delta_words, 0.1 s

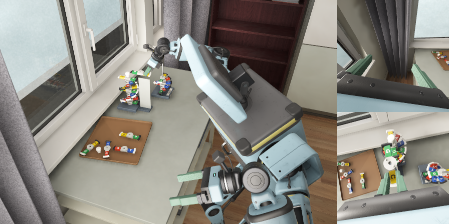R -123 863 1497, -48 86 14, 29 0 96, 17. L 30 666 520, -94 33 8, 20 34 92, 110. Base. Camera 1140, 0 61 79, 100 0 0

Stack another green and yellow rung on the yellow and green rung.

R right 11 up 1 away 23 cw 9 close 17 L right 0 B500500500
